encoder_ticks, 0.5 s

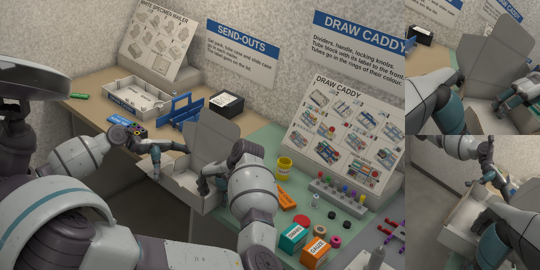R joints 79 27 -61 82 83 -74 -46, 744 -15 876, 0 -8 -100, 0 100 -8, 73, tips 21 11 153, 30 104 154, 6 104 154. L joints 37 29 -10 97 77 -54 22, 736 161 894, -2 -87 -50, -100 3 -2, 119, tips 20 35 138, 27 -152 138, 5 -150 141. Torso joints 486. Base. Camera -225 -779 1963, 63 54 -56, 69 -72 7
2949,2361,1357,2983,2990,1205,1521,73,21,11,153,30,104,154,6,104,154,2468,2378,1938,3148,2923,1438,2298,119,20,35,138,27,-152,138,5,-150,141,486,0,0,2048

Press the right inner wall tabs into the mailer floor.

2953,2356,1337,2975,2963,1200,1531,74,21,11,153,29,103,155,6,107,155,2473,2381,1938,3146,2926,1433,2292,119,21,32,141,29,-147,141,5,-150,140,485,0,0,2047
